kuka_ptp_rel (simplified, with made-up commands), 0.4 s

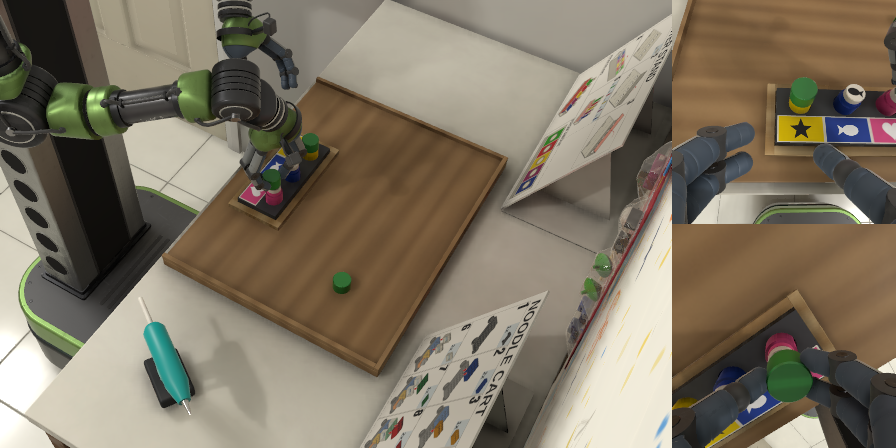R joints -26 -2 109 21 -77 146, 434 -11 101, -4 -5 -100, -49 -87 6, 20, tips 0 -17 144, 12 20 146, -12 20 146. L joints 0 -40 133 48 -66 60, 347 140 134, 64 -5 -77, -8 -100 0, 42, tips 0 30 146, 12 -29 147, -12 -29 147. Torso joints 697. Base. Camera 962 -787 1201, -28 54 -80, 87 50 3

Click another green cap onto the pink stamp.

R: PTP_REL {A1 0.08, A2 0.02, A3 -2.78, A4 0.38, A5 2.26, A6 -0.93}
R: GRIP(5.7)
L: GRIP(41.3)
